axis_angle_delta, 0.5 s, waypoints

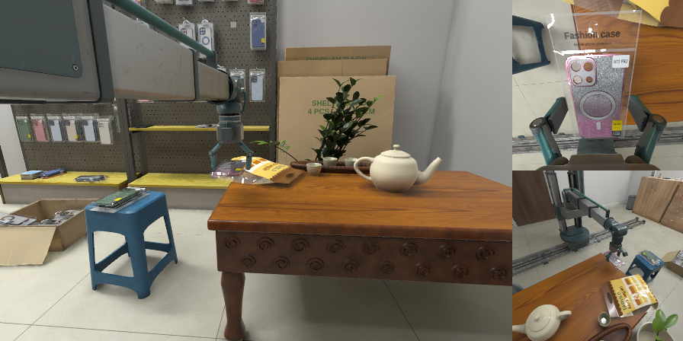R 877 -74 489, -1 0 -100, -4 -100 0, 94. Base. Camera 146 -221 679, 96 9 -26, 10 -100 -1

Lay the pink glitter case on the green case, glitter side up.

position: 4.1 20.9 -1.5; rotation: 0.09 -0.06 -0.99 2.7; gripper: 9.1
base: 0.0 0.0 0.0
